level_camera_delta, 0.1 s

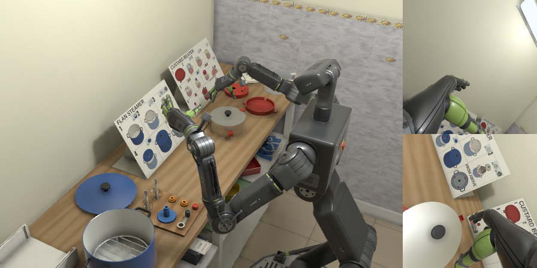R 122 1251 2068, 7 97 24, -99 9 -8, 96, tips 15 -8 124, 24 102 125, 6 103 125, -10 40 66, -21 39 60. L -56 900 1450, 14 0 99, 96 24 -13, 96, tips 15 12 123, 21 -106 124, 4 -106 125, -13 -107 122, -28 -104 102. Base. Camera 1400, 1 58 81, 100 -1 0

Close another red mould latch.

R475500489511492487499t500500500i500500500m500500500r500500500l501500499 L500500500 B500500500
